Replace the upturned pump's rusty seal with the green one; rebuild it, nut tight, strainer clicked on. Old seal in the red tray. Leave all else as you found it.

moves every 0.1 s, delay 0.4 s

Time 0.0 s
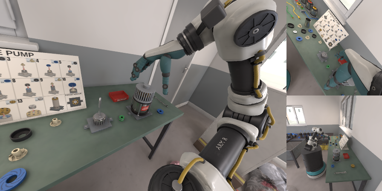C529 R514531320500600500412500547096t515488623i521606624m504606625r487607622l472604602e596535305 E436523

R499497498
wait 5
R500496498e498504506
R501493498e498501506
R501488497e499496507
R501483497e499490508
R501478497501500501500e499486510
R500475497e502478504
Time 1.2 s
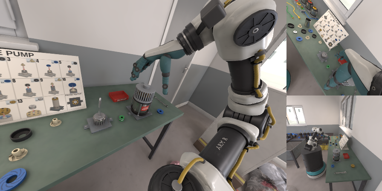C529 R514531320500600500412500547096t515488623i521606624m504606625r487607622l472604602e596535305 E436523

R499471497e507467493
R499470497e507464491
R499472497e504470498
R499475498e501478506
R499476499e500480508
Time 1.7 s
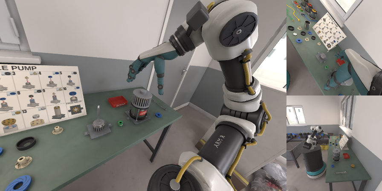C528 R509532323499600501411499546096t515488623i521606624m504606625r487607622l472604602e591537309 E436523

R499476499e501479507
R498475499e502476504
R498476498e500479506
R498476498e501478504
R498477498e501478504
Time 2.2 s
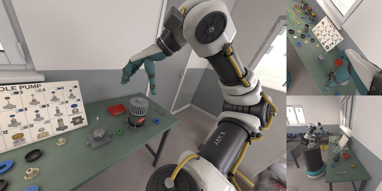C527 R501533327499600501411499546096t515488623i521606624m504606625r487607622l472604602e587534309 E436523

R498477499e501479504
R498477498e500480505
R498476499e501477502
R498476499e501476501
R497477499e501478503
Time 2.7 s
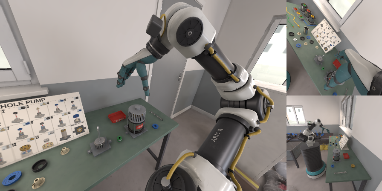C526 R495535330499600501411499545096t515488623i521606624m504606625r487607622l472604602e582533312 E436523

R497478498e500481506
R497477499e500479504
R498476499e501476501
R498477499e500479503
R497478498e500480504
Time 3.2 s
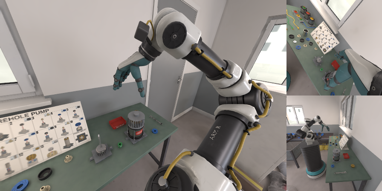C525 R489536332499600501411499545096t515488623i521606624m504606625r487607622l472604602e579532313 E436523

R497479499e499481505
R497479499500500499500e500480503
R497478499e499481505
R497476499e499481506
R497476499e499480506
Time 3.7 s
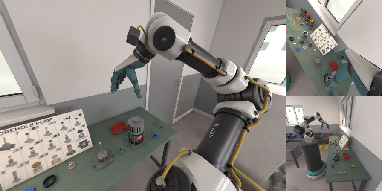C524 R485537334499600501411499545096t515488623i521606624m504606625r487607622l472604602e576530314 E436523

R497477499e499482507
R497480499e497490514
R496484499e494500522
R496489499e494503518
Re496502509
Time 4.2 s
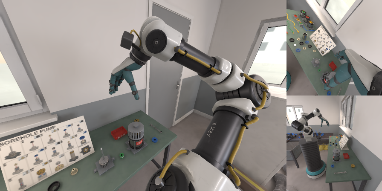C523 R483538335500600501411500545096t515488623i521606624m504606625r487607622l472604602e574529314 E436523

hold
hold
hold
hold
hold
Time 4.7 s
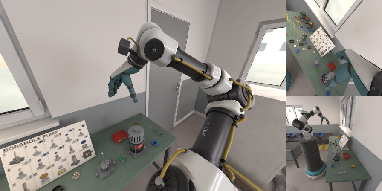C523 R481540336500600501411500545096t515488623i521606624m504606625r487607622l472604602e572533320 E436523

B500500497
B498501484
B495501466
B493502454
R502496497500500500500 B494502453
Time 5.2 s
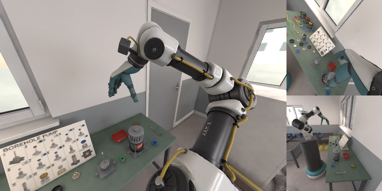C523 R481540336500600501411500545096t515488623i521606624m504606625r487607622l472604602e572533320 E436523

R500496497 B495502464
B497501483
hold
hold
R496498501
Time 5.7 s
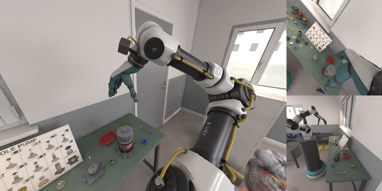C523 R481540336500600501411500545096t515488623i521606624m504606625r487607622l472604602e570532321 E436523

hold
hold
hold
hold
hold
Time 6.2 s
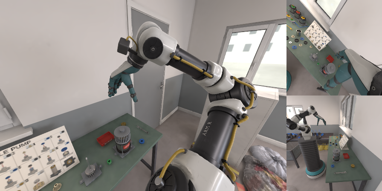C523 R481540336500600500411500545096t515488623i521606624m504606625r487607622l472604602e572532319 E436523

hold
hold
R496498501500499500500
R493498505500497500500
R488499511501493500500
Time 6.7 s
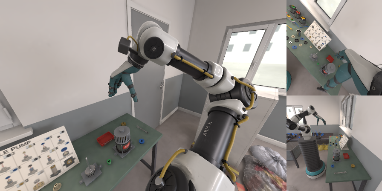C523 R481540336500600501411500545096t515488623i521606624m504606625r487607622l472604602e572532319 E436523

R483501519501490500500
R479505527501487501500
R475511535501485501500
R472518542501484501500
R471527548501483502500
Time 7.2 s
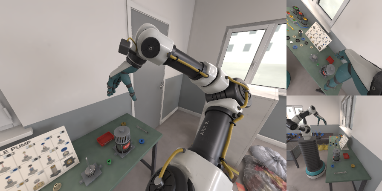C523 R479540340500600501408500539096t515488623i521606624m504606625r487607622l472604602e570533321 E436523

R472538551501483502500e468540532
R473551553501484502500e468543527
R477561552501486501500e472542520
R482571548501487500500e475547517
R488576542501489499500e479546511
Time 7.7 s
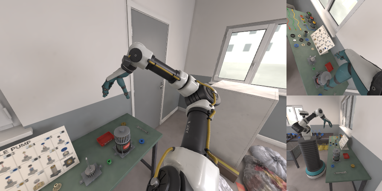C523 R467550360497600501401497512096t515488623i521606624m504606625r487607622l472604602e559542335 E436523

R494579534501491499500e481542506
R500577527501492498500e486539502
R504571519501493498500
R506559512500495498500
R506544507500496498500
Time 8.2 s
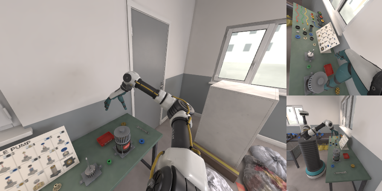C523 R459586384496600500401496489096t515488623i521606624m504606625r487607622l472604602e545564345 E436523

R505528503
R503511500
hold
R500497498
hold
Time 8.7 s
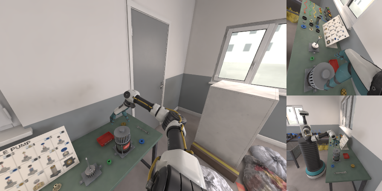C523 R461617393500600499402499479096t515488623i521606624m504606625r487607622l472604602e540581345 E436523

hold
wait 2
R500497497
hold
hold
R500498498
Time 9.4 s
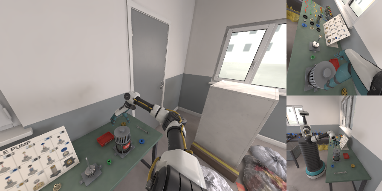C523 R462619393500600500402500479096t515488623i521606624m504606625r487607622l472604602e540581344 E436523

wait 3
Ri501500500r500492501l500499501
Ri502500500m501500500r500462496l502480507
Rm502500500r502437471l505448498
Ri502500500m502500500r502448450l507438471
Rr502475452l505460452
Rr501496474l502488464
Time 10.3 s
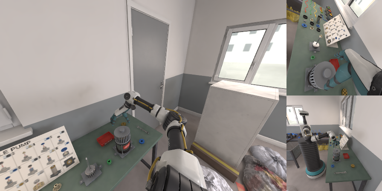C523 R461618392500600500402500479096t515488623i521606624m504606625r487605622l472604602e540581344 E436523

Rl500501483
hold
R500502499t500511501i500485501m500488500r500500499l500500497
R500509502t500512501
R499519505t500514501i500488500m500488500
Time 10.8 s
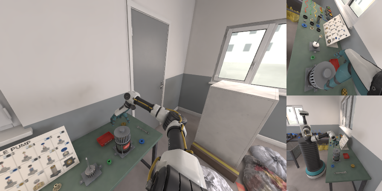C523 R461618392500600500402500479096t515488623i524605624m506606625r490540569l479538565e540581344 E436523

R498528507t500512500i500489500m500488500
R497531508t500512500i500488500m500488500
R498529506t500511500i500495500m500488500
R499522503t500504500i500496500m500495500
R500516500t500503500m500496500
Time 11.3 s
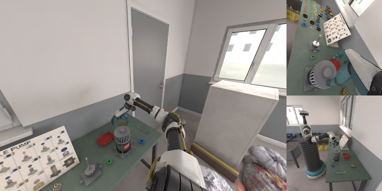C523 R461622394500600500402500479077t515500624i524590625m506594625r490540567l478539560e539584344 E436523

R500510499t500503500r500500499
R501506498t501519498i499491499m500490498r500500498l501501498
R500502498t500507499i499496499m500496499r500501499l501500500
Rt500497500i500502500m500502500
Rt499491500r500500501l500500501
